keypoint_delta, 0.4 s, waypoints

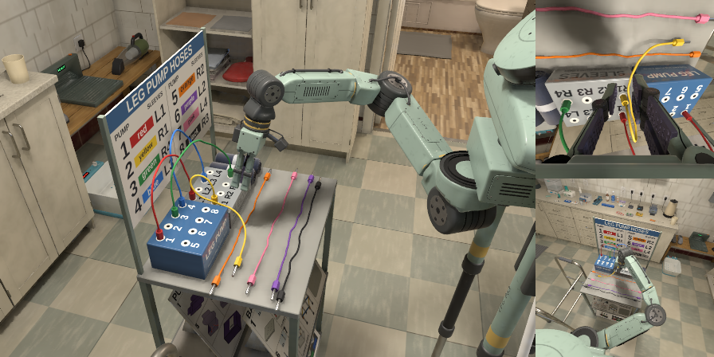R -69 718 941, -24 96 -15, -23 -21 -95, 22. Camera 858, 0 60 80, 100 1 0

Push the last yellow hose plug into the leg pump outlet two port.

R510499485511502475491492486
